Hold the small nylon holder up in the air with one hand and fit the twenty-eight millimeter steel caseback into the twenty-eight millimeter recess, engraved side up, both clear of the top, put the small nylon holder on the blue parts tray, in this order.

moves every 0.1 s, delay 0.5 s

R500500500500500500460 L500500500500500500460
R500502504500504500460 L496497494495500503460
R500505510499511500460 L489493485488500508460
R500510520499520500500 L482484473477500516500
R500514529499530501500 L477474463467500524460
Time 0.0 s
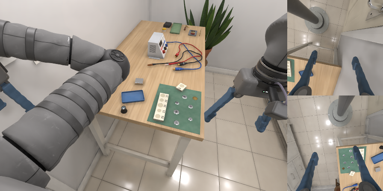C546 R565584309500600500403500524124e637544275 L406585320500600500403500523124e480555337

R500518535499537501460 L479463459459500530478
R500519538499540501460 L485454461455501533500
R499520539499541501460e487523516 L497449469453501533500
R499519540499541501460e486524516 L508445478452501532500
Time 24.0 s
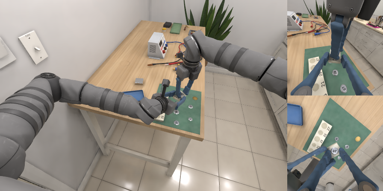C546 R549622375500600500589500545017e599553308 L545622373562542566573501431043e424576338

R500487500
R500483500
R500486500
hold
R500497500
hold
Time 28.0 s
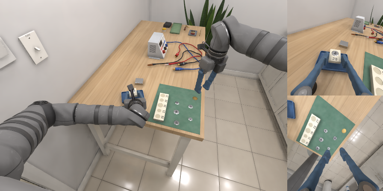C546 R569609371500600500589500545034e613546300 L487639393487542590599501514043e414597325

hold
hold
L500501500
hold
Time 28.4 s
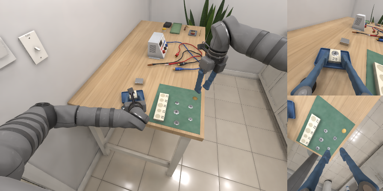C546 R569609371500600500589500545034e613546300 L487643393487542590599501513043e415598325

hold
L500495500
L500488499500500500520e499495503
L501475495e497493503
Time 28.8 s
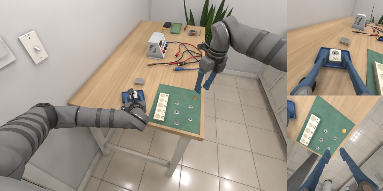C546 R569609371500600500589500545034e613546300 L487643393487542590599501513054e415598325

L502464489e496494502
L503455478e497500499
L504452469e500506496
L504458470
L503469476
L502482487
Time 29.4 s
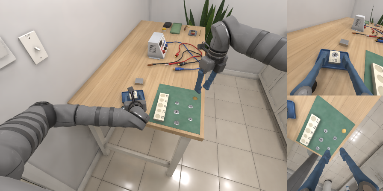C546 R569609371500600500589500545034e613546300 L488639392487542590599501513054e414597325

hold
hold
hold
L500500500
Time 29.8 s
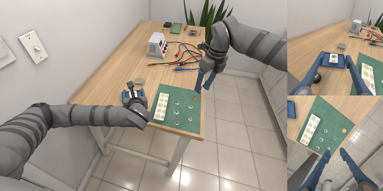C546 R569609371500600500589500545034e613546300 L489624383488542590599501513074e413598324

hold
hold
hold
hold
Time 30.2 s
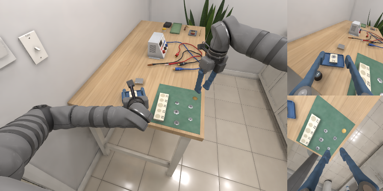C546 R569610371500600500589500545034e613546300 L489621380487542590599501513074e414599323

hold
hold
hold
hold
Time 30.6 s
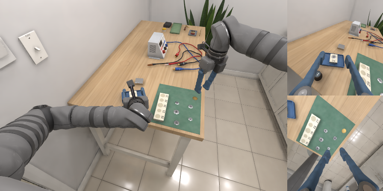C546 R569609371500600500589500545034e613546300 L489621380487542590599501513074e414599323

hold
hold
hold
hold
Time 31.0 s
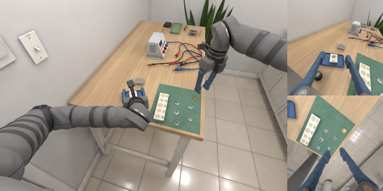C546 R569609371500600500589500545034e613546300 L489621380487542590599501513074e414599323

done
